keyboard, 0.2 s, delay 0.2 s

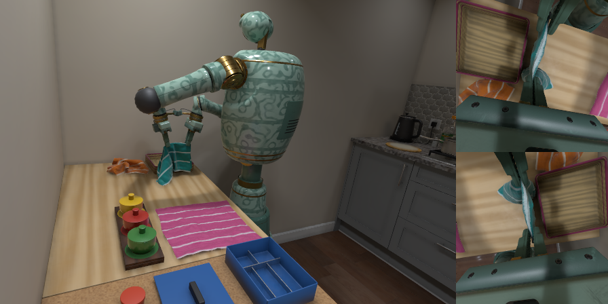R -168 365 1332, -23 97 -12, -48 -1 88, 9. L -259 368 1284, 24 96 13, 48 0 -88, 2. Base. Camera 537, 3 28 96, 99 -10 0

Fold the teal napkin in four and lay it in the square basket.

R> a7 f8 w13 i1 x4 L> a6 f7 w13 i1 x2
